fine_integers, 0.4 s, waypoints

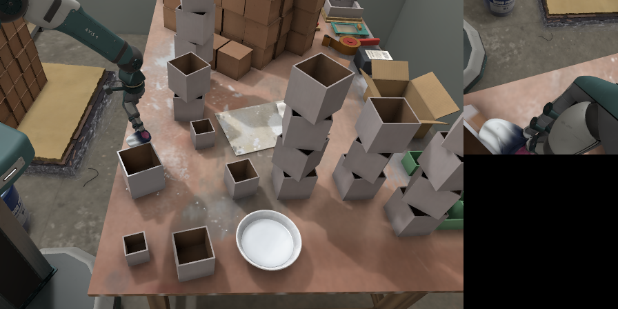R 229 479 916, 51 -32 -80, -68 42 -60, 0, tips 12 36 124, 23 45 124, 5 49 126. Base. Camera 780 -154 1709, -23 63 -74, 91 42 8
22950,47934,91588,-13211,23742,-7922,0,1203,3644,12409,2333,4537,12405,462,4915,12642,0,0,0

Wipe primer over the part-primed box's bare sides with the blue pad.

22799,47148,84107,-13218,23751,-7954,0,1657,5308,11842,1973,3752,12076,426,4195,12235,2,2,2
